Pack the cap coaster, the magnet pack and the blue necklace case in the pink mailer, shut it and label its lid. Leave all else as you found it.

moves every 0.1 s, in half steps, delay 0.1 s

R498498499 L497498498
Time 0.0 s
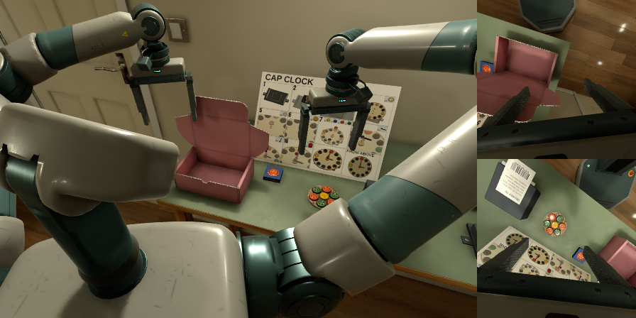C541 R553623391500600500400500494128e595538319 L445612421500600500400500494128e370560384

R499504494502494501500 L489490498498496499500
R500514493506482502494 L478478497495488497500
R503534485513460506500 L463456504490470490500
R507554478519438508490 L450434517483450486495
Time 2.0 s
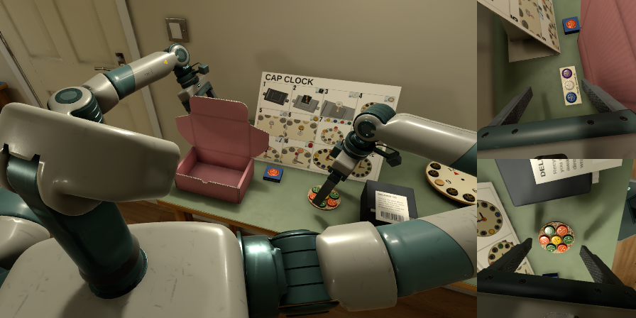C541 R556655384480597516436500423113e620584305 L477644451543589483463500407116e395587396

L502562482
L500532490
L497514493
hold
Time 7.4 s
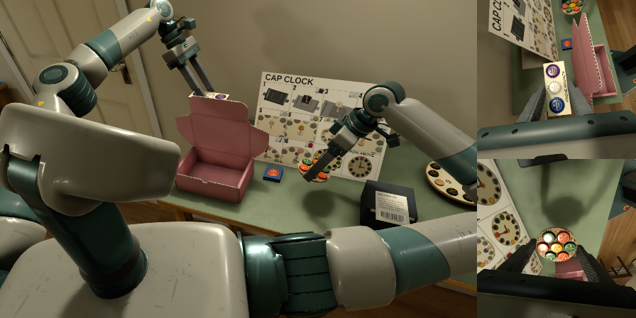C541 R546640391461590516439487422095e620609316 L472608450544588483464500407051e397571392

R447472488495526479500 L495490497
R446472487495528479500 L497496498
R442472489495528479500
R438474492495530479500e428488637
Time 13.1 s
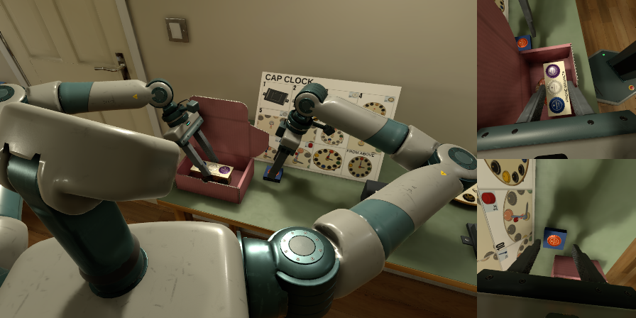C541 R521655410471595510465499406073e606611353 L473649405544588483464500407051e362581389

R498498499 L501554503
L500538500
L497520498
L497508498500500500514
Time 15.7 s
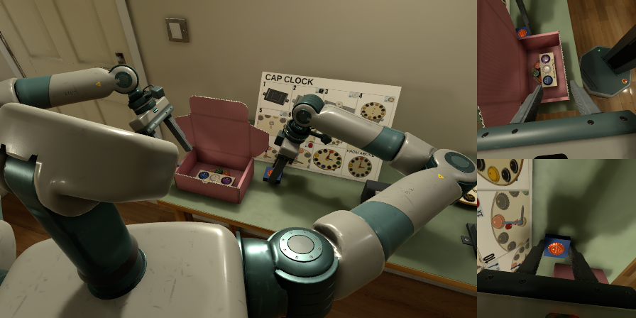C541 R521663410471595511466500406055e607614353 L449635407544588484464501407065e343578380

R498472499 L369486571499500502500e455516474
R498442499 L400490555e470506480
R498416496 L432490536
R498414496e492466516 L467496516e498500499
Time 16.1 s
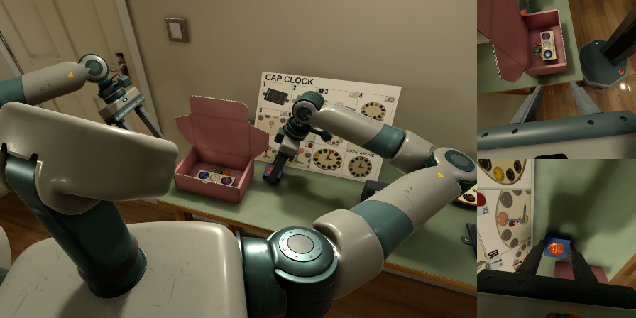C541 R521659411471595511466500406055e606613353 L427633419544588483464500407065e333581374

R499426497 L485498507e502500501
R501454498 Le504506505
hold
L499498497
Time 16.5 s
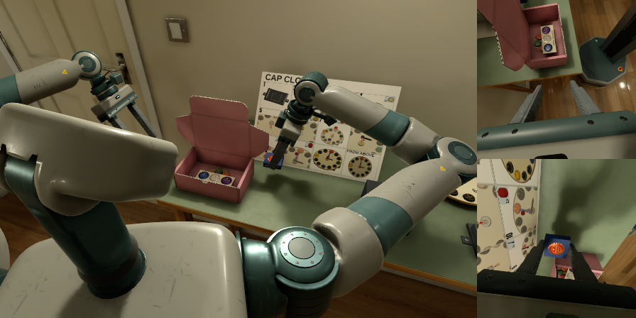C541 R521646411471595511466500406055e605608355 L423632421544588483464500407065e332581373

hold
hold
R504500481
R509502462
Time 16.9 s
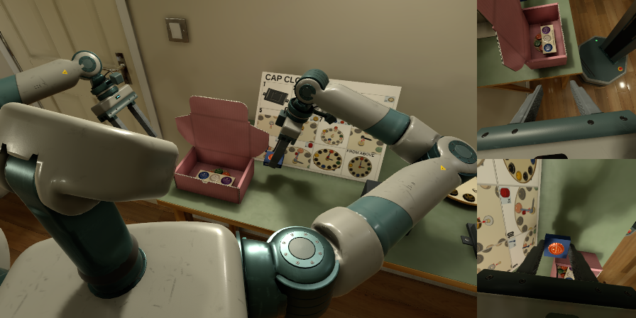C541 R521646410471595510466500406055e605607355 L423632421544588483464500407065e332581374

R505498428
R491492407
R451478408500502500500
R409466428
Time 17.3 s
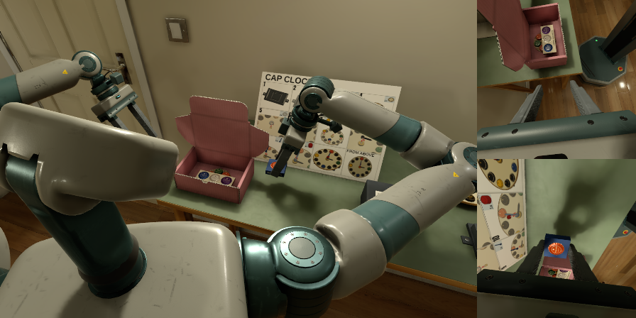C541 R521646399471595511465501406055e609607349 L423632421544588483464500407065e332581374

R370458460e430474610
R351458488
R346464513499500502500
R349472530
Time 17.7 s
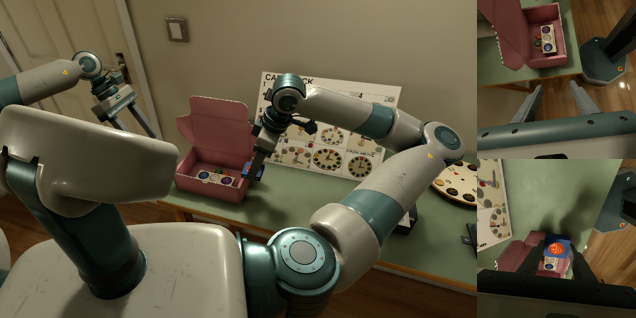C541 R500639393472595511465500406055e600603363 L423632421544588483464500407065e332582374

R362494546
R380518556
R415550553502502501500
R451572544
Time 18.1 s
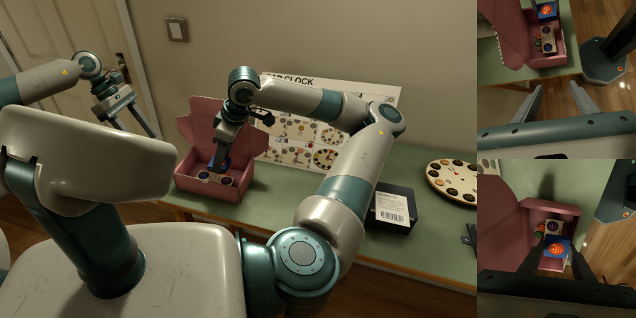C541 R477639401472595510465500406055e578600384 L423632421544588483464500407065e332582374

R481582528
R497576515
R503560507
R503540502
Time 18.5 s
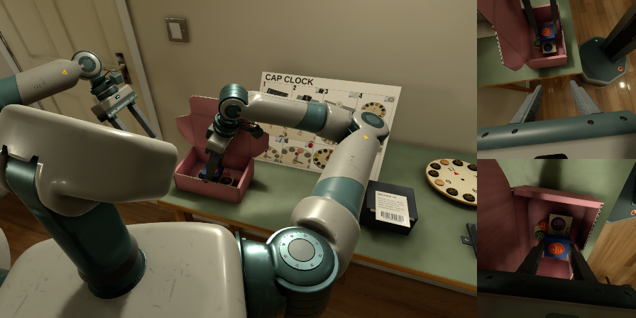C541 R473652406471595511464500407055e573609388 L423632421544588483464500407065e332582374

R501522498
R499510497500500500513
R499504497
hold
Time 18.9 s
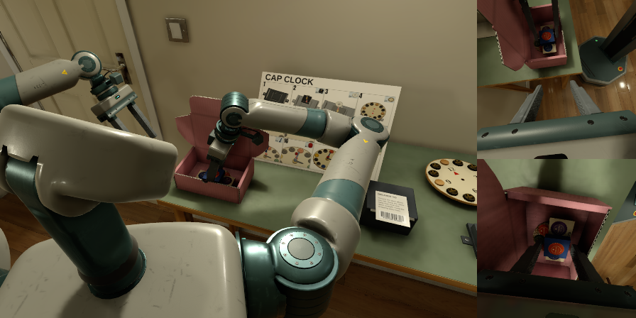C541 R473657406471595511464500407068e574612387 L423632421544588483464500407065e332582373

hold
R501496498
R501482496
R500462493
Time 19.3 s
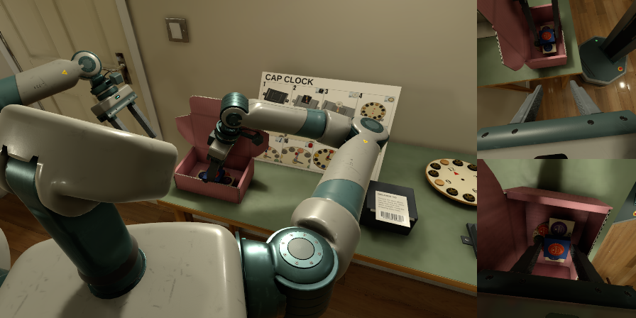C541 R473657406471595511464500407068e574612387 L423632421544588483464500407065e332582373

R497430486e493452507
R497404476
R498394460
R500404447
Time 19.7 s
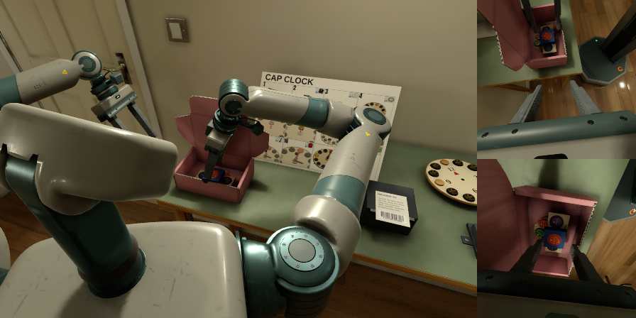C541 R473645404471595512464500407068e573606388 L423632421544588483464500407065e332581374

R500436454
R500464471
R502486487
hold
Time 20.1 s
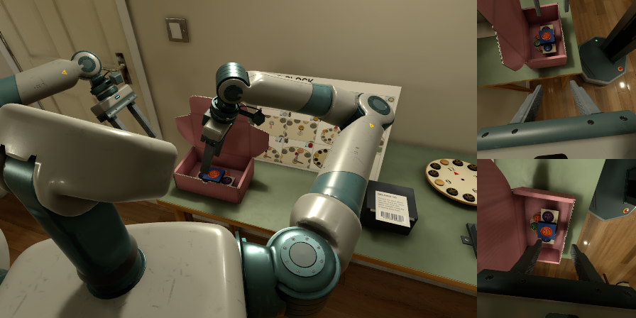C541 R472634397471595512464500407068e572597388 L422632421544588483464500407065e332581374

hold
R499498497
hold
B499501499
B495505492
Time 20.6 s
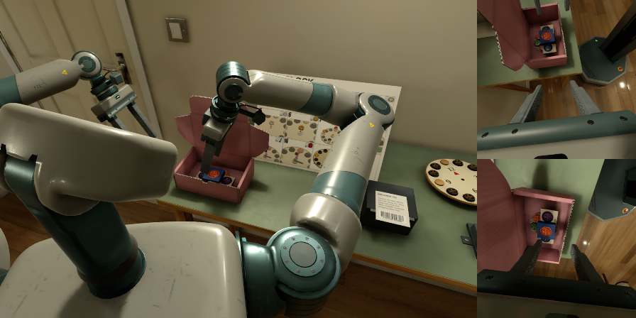C541 R473634397471595511464500407068e572597388 L423632421544588483464500407065e332581374

B487513480
B477522464
B468531451
B462539440
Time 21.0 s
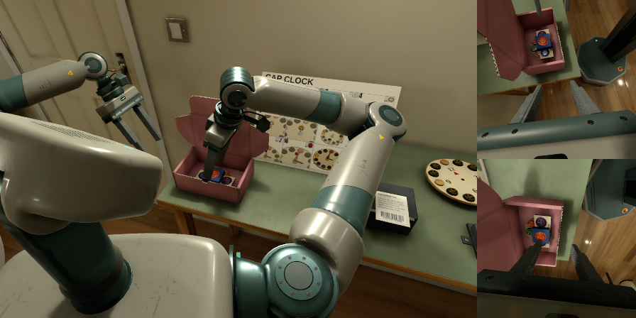C541 R476634389472595513457500410068e574596376 L428633417542588479457499410065e333581375

B458544433
B456547428
B455547428
B457545430
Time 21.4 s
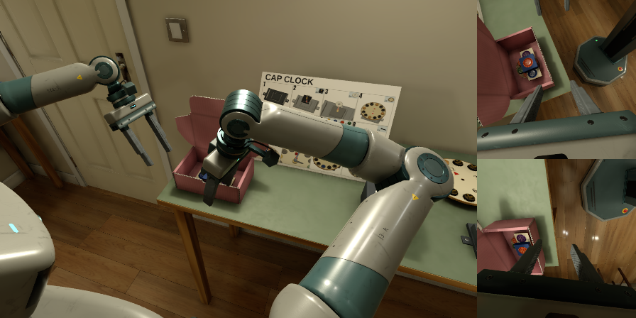C541 R479634364475595519440500420068e573596335 L437632401538588472441500420065e337581379

B461541437
B467535446
B474526459
B483516473
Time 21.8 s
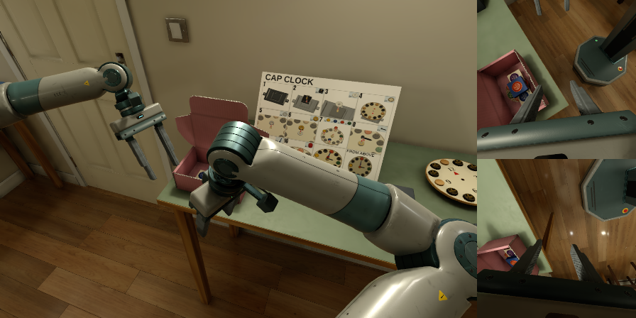C541 R478634343479595523427500431068e565597295 L443632386532588466428500431065e341581382

hold
hold
hold
hold
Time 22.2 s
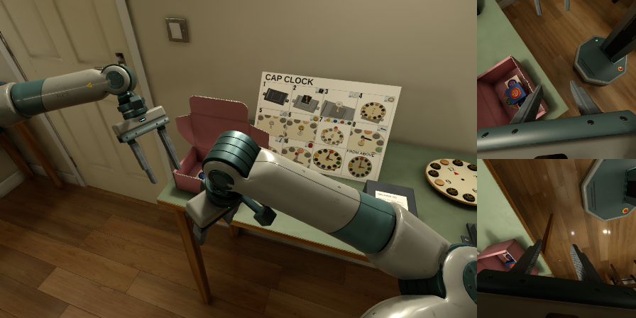C541 R478634340479595523425500434068e562597286 L445633384531588465425500433065e342582383

hold
hold
hold
hold
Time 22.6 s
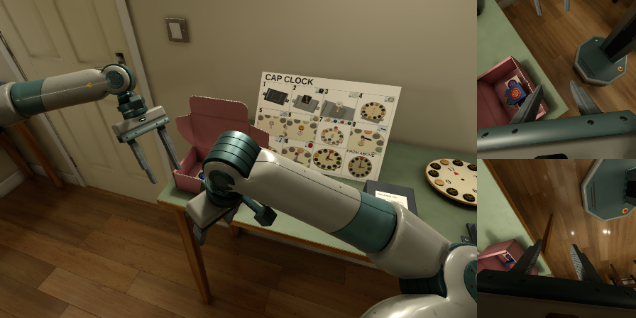C541 R478634339479595523425500434068e562597286 L444632384531588465425500433065e342581383

hold
hold
hold
R505490513 L503484509504496498496
R513482533502498501496 L511468527505492496482
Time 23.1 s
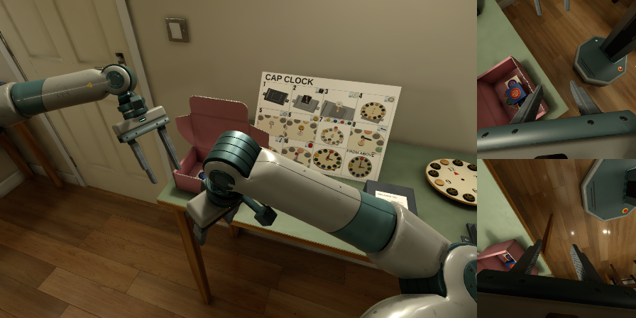C541 R478634339479595523425500434068e562597286 L444632384531588465425500433065e342581383

R526466569502494501500 L523438555513484492500
R538454596502490504497 L534414579517476490487
R549444620502486504500 L544392595522470486500
R556440630504484505496 L551382603523468484486e533444487
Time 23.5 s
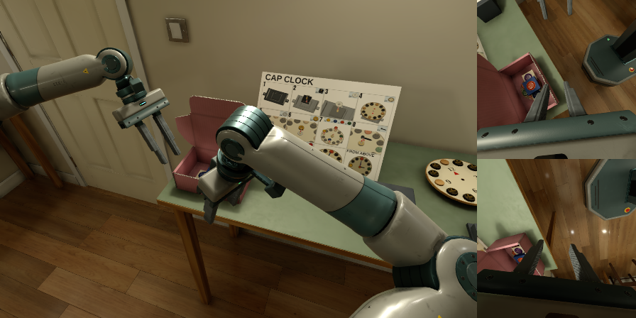C541 R483628352477595523428499431061e561596288 L449622394538589475433508426034e343578382

R560440635507482505500 L559380606524466483500e546440486
R563442635508480506496 L564384609524466483488
R566446634508478506500 L569392612526466484500
R566452634508476506494 L573404610525468485495
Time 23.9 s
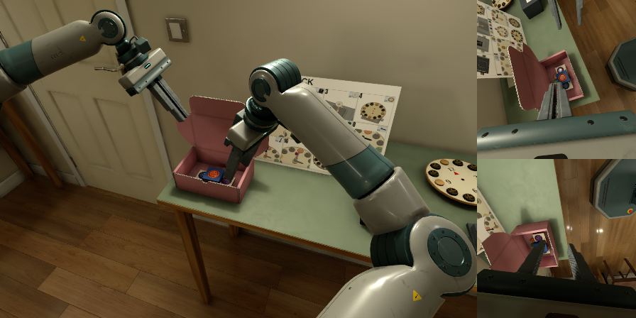C541 R493618375471593521437498423053e555594296 L459602413550587495450524417005e350567380

R561460624508476506500e436472565 L560428589520474489500
R555468610508476506500e430470564 L545452565514482490500
R548474596508478506493e426466563 L528470544510488492500
R538484579507480505500e423470559 L516482523
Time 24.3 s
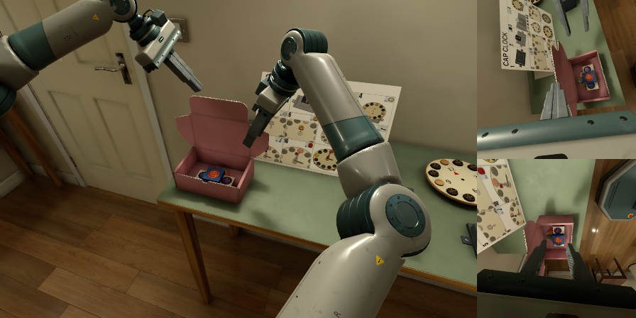C541 R504612396463591519449497414040e545589307 L469590428555583511464535414000e362562378

R528490562508484503500 L506490509504496498500
R523494552506486502500
R523496547506486502500
R519496540504488501500 L499498497
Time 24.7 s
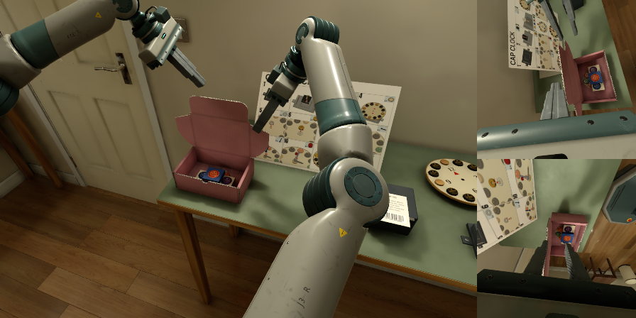C541 R509610407458589517459498409040e533584316 L470589430556582514466537414000e364561377

R512498528504492501500
R505500513503496499500
hold
hold
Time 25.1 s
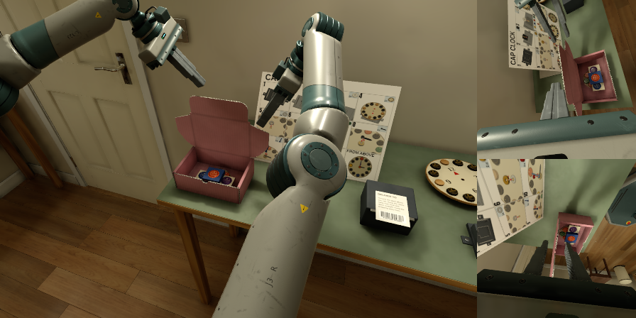C541 R512610413456588516464499407040e519578323 L470589430556582514466537414000e364561377

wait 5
L501498496
hold
hold
R493506493 L507502500
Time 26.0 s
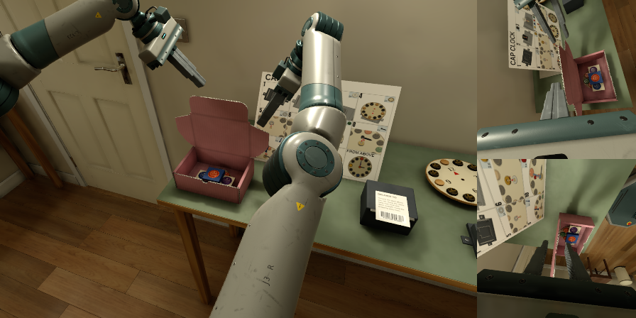C541 R512610413456588517464500407040e517577324 L470589430556582514466537414000e364561377

R487518494 L517506504
R478540497 L531518511497500501500
R468564500 L536530515494500501500
R458580508502500501500 L530544509489500505500
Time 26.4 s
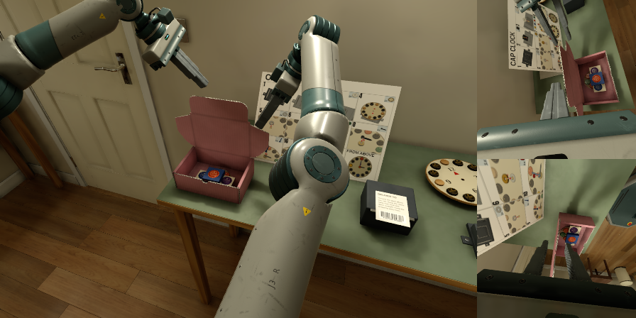C541 R510613413457589517464500407040e521581323 L473590431556582513466537413000e367562377

R454588510502500501489 L516552501484500506500
R456580511 L503542495485500507500
R463568508500500500488e497542508 L497530493489500505500
R474544506 L497512493
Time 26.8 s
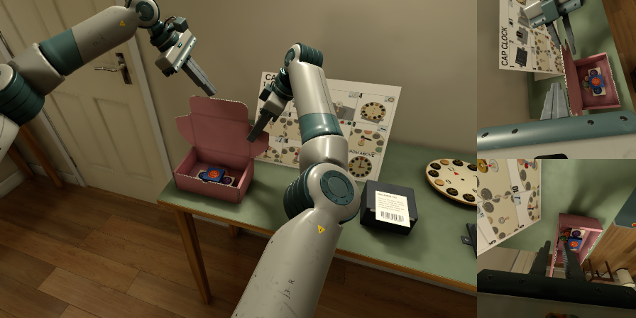C541 R503627415457588517464500407029e527593322 L477598432553585506465529411000e376566378

R484524501 L496506495497500501500
hold
hold
hold
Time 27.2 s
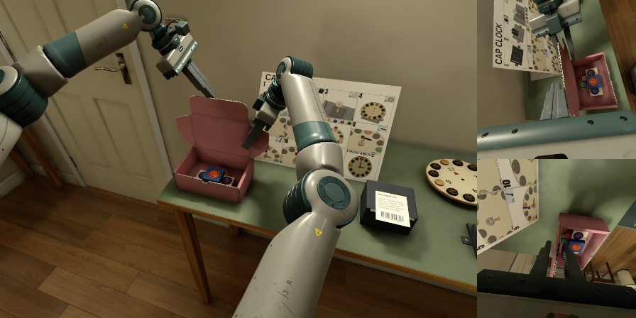C541 R500633417457588517464500407026e527597322 L477600432552585504465526410000e376567379

R498498496502500501474
hold
hold
hold
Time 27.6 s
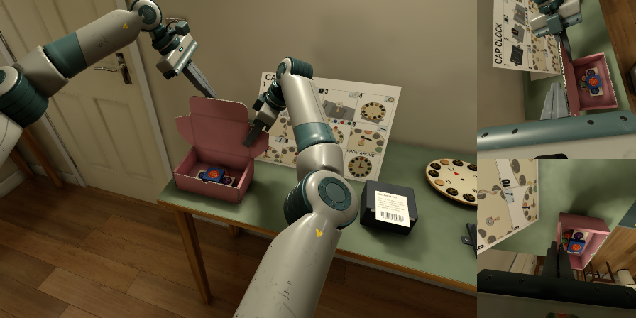C541 R500634417456588518464501407002e527597322 L477600432552585504465526410000e376567379

L499498497
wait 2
L495498489
L493498478497500501500
L484498460489500505500
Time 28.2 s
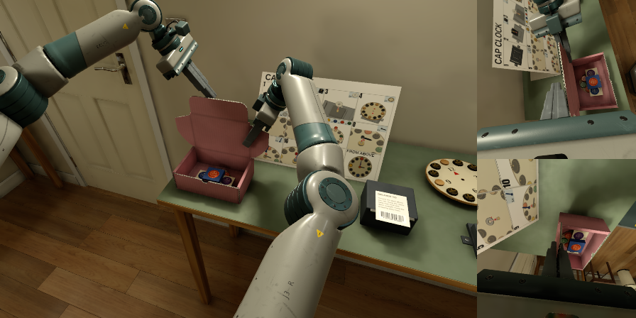C541 R500634417456588518464501407002e527597322 L477601431552585504465526410000e376567379

L478502444480500508500
L475516434473500511500
L476530433470500511500
R502498497 L478550444470502511500
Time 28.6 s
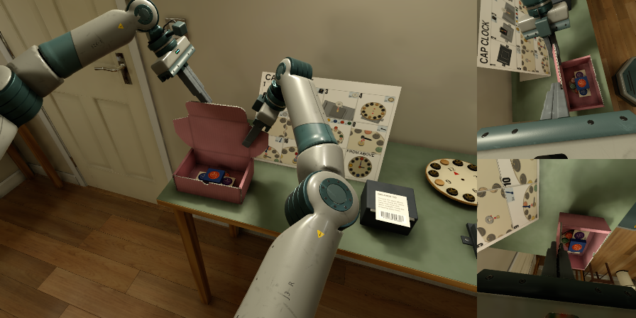C541 R499634416457588518465502406003e528597322 L473602423548587495464514408000e373567379

L482566459476500510500
L490576479
L496578495492500504500e502538511
L501572513
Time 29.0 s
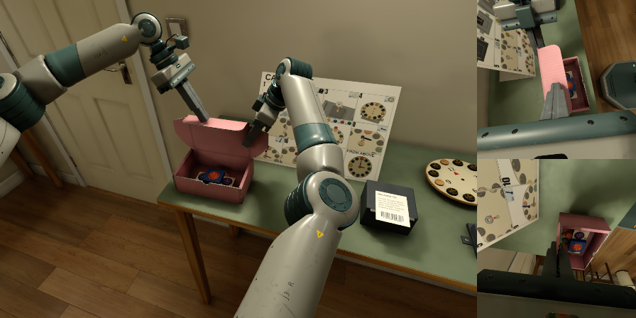C541 R499634416456588518465501406003e527597322 L471612416545588484464501407000e372571381

L507562522
L507550522
L506536516
hold
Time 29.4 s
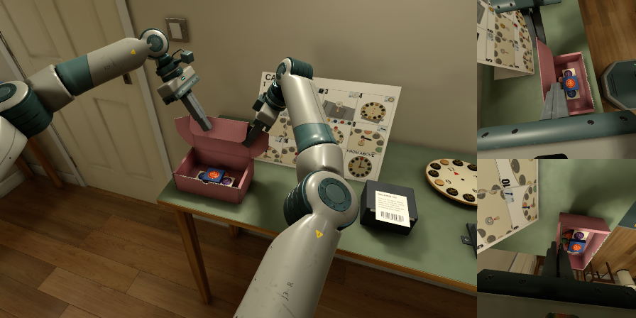C541 R500634416456588517464501407002e527597322 L472621420544588482463500407000e374576382

R498498496500500500500 L501506503
R498498496 L494496498
L486484493
L471464490
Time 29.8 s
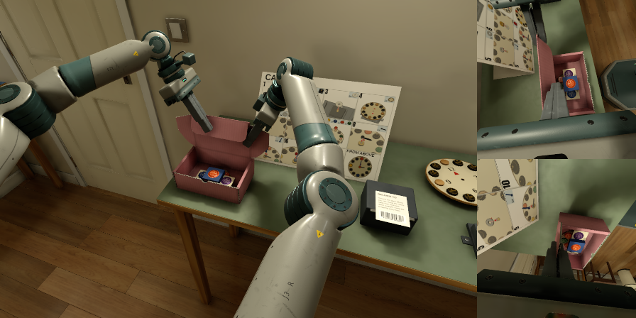C541 R500634417456588518463500407002e527597322 L472621420544588482463499407000e374577382

L455446491
L442432504
L432432521503500499519
L421452545
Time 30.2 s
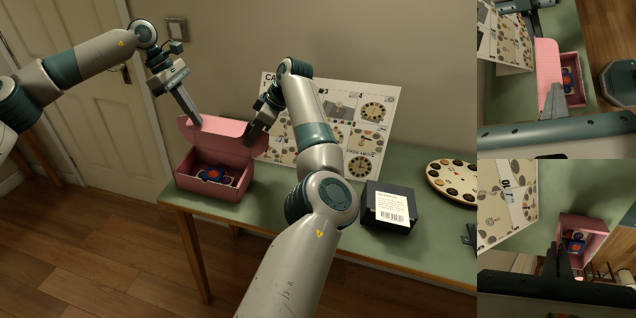C541 R500633417456588518463500407002e527597322 L464613420544588483464500407000e368573382

L409478569500500500536
L402504583
L404516587499500502505
L423516571
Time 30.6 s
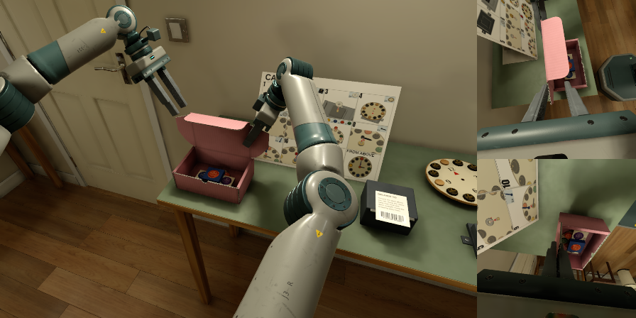C541 R500634417456588517463500407002e527597322 L449609432544588483463500407044e364572382

L446510548
L473506522
L488502507502500501500
hold
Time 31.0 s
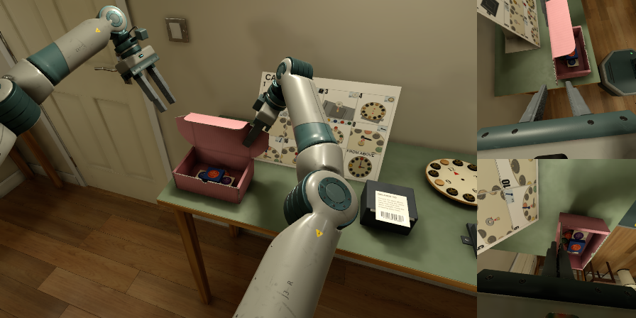C541 R500634417456588517463500407002e527597322 L440611441544588482463500407044e366575382

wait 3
R501498496 L502498494
R500498493
hold
hold
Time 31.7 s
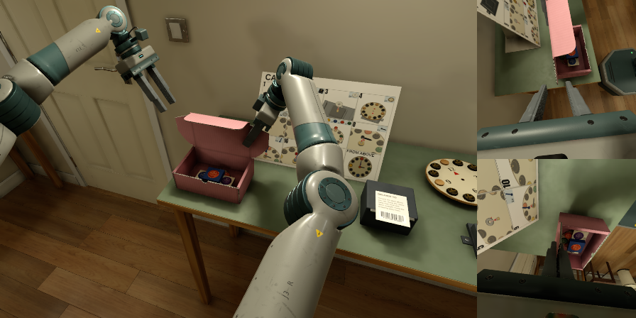C541 R500634416456588517463500407002e527597322 L440611441544588483463500407044e366575382

R501498496 L499498494
hold
hold
R501498496500500500516 L503506495
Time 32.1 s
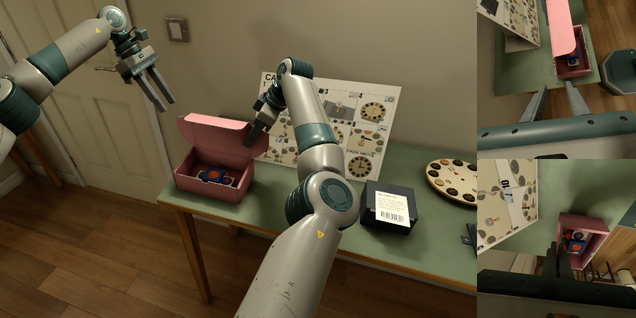C541 R500634416456588517463500407002e528597322 L440611440544588483463500407044e366575382

L507516493
R507494493 L515536489
R518490491 L523550487
R537480484 L530562484
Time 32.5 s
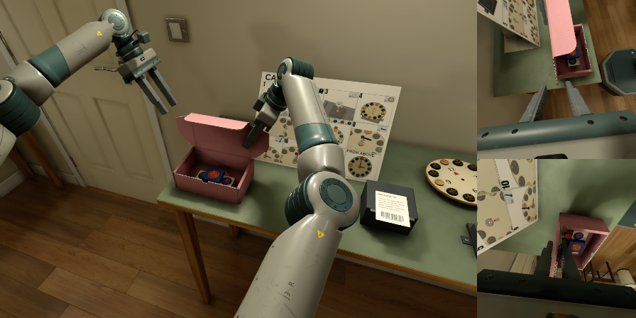C541 R500633416456588517463500407018e528597322 L441614440544588483463500407044e365576383

R553472478 L531564483
R559468477 L527552485e505522503
R552472477 L518534488501500498460e507514505
R536480483 L510516492501500498460e511508502
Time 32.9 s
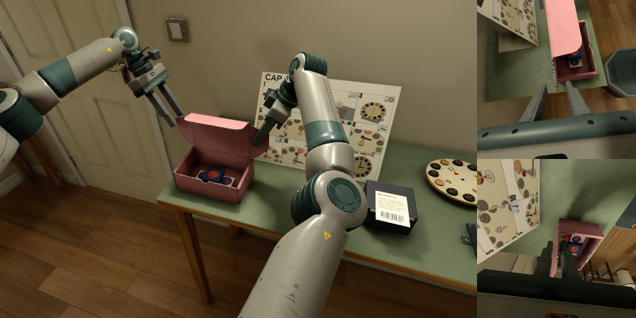C541 R508630414456588517463500407018e530595320 L447625438543588483463500407044e364581384

R520488489500500500482 L502506494500500500465
L499500497
hold
hold
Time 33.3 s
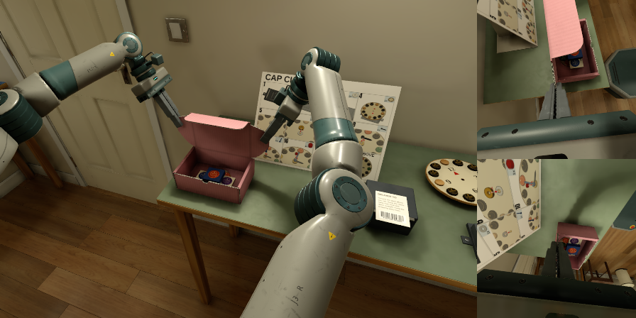C541 R513627412456588517463500407002e531593319 L448627437544588483463500407002e363582384

hold
hold
L499500497500498500500
R497500493501510498500 L498500492500490500500
R495498489501522498500 L498500489500478500500
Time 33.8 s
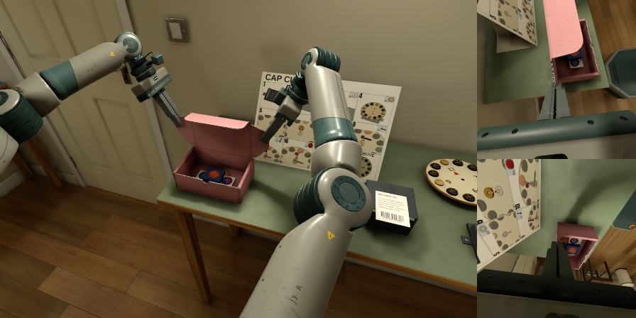C541 R513627412456588517463500407002e531593319 L448627437544588483464500407002e363582384

R491498484501542498500 L498500482500458500500
R487498479500558500500e572524445 L497500476500442500500
R483500476500570500500e571524439 L499502470500430500500
R476500474500578500500e558512447 L501502467500422500500
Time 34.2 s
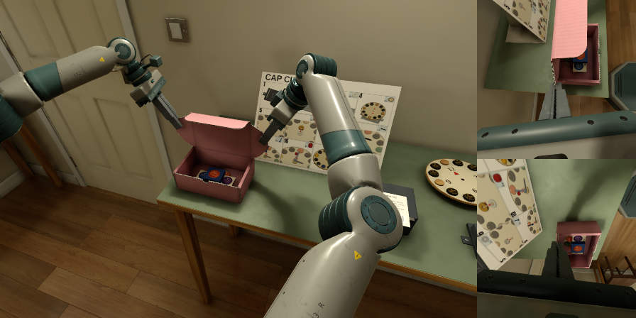C541 R512627410462588528440500420002e540597312 L447627435547588495489501401002e353580384

R474500478500584500500 L505502465500416500500e454444476
R472500481500584500500 L509502465498414499500e480428472
R470500484502584501500 L513502467501416498500e505424472
R469500486504582501500 L514502469502418497500e525426474
